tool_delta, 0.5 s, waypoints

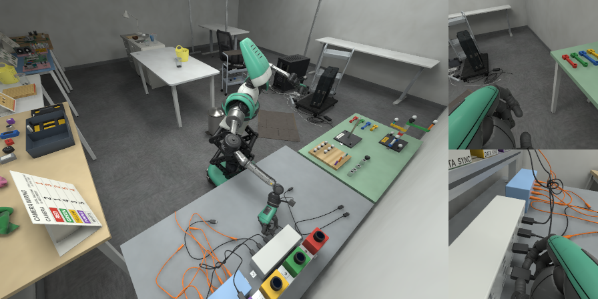R 254 926 404, 26 87 -42, -85 0 -52, 6, tips 19 31 107, 18 60 108, 6 45 63, -10 43 56, -22 42 51. L 727 758 1534, 33 88 -35, -74 0 -67, 14, tips 17 -27 107, 17 -68 108, 6 -43 74, -10 -40 66, -21 -39 59. Base. Camera 1748, 2 68 74, 100 -2 0

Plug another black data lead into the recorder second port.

R506500502500500500494t500507497i502491495m500500500r500500500l501499501 L500500500500500500499t500500500i500500500m500500500r500500500l500500500 B500500500
